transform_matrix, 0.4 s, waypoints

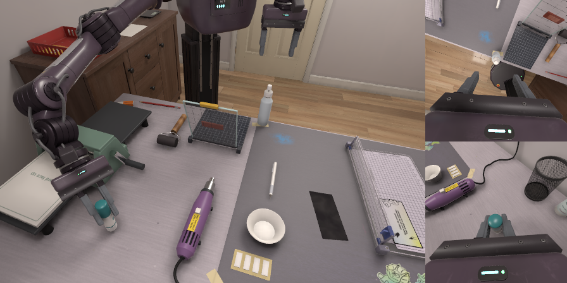R 632 -601 73, 69 18 -70, 26 -97 0, 24. L 448 -25 271, 0 0 -100, -50 -87 0, 77. Camera 995 -544 564, -64 36 -67, 47 88 2
right matrix: 0.675 0.257 0.691 0.632 0.180 -0.966 0.183 -0.601 0.715 0.001 -0.699 0.073; gripper: 0.024
left matrix: 0.865 -0.501 0.003 0.448 -0.501 -0.865 -0.001 -0.025 0.003 0.000 -1.000 0.271; gripper: 0.077

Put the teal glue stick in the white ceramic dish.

right matrix: 0.675 0.257 0.692 0.631 0.181 -0.966 0.183 -0.602 0.715 0.002 -0.699 0.120; gripper: 0.018
left matrix: 0.865 -0.502 0.003 0.448 -0.502 -0.865 -0.002 -0.024 0.003 0.000 -1.000 0.271
